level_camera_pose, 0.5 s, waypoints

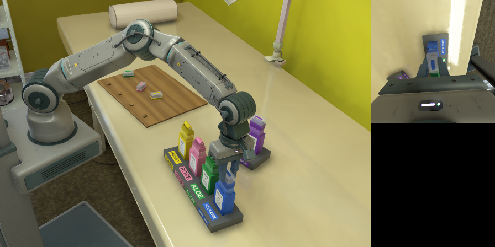R 149 723 755, 0 100 0, -91 0 -42, 24. Base. Camera 886, 3 59 81, 100 -4 0
R537681439500600500409500458024 B500500500

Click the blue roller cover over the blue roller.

R537681439500600500409500458044
